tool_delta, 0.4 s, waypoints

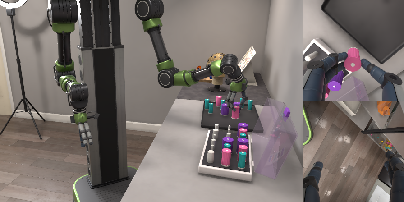R -301 603 1154, 21 87 -45, 37 -49 -79, 126, tips 0 -75 146, 12 74 147, -12 74 147. L 424 494 1330, 0 100 1, 91 0 41, 26, tips 0 22 145, 12 -20 146, -12 -21 147. Base. Camera 636, 0 33 94, 100 0 0

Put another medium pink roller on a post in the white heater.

R500500500i500500500m500500500 L419406480501500493485t500492498i500507497m500508497 B500500500
